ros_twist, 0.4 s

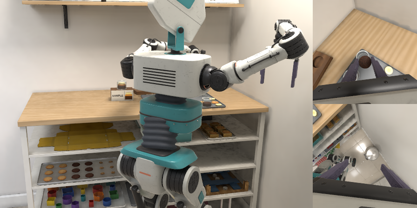R 340 -399 234, 0 0 -100, 0 -100 0, 128. L 728 171 91, 50 -4 -87, -7 -100 0, 48. Base. Camera -1274 -777 560, 81 53 -27, 55 -84 1

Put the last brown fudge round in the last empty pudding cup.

right_twist: {linear: {x: 0.000, y: 0.000, z: 0.000}, angular: {x: 0.00, y: 0.00, z: 0.00}}
right_gripper: {position: 0.128}
left_twist: {linear: {x: 0.020, y: 0.007, z: 0.000}, angular: {x: 0.00, y: 0.00, z: 0.00}}
left_gripper: {position: 0.045}
cmd_vel: {linear: {x: 0.000, y: 0.000}, angular: {z: 0.000}}
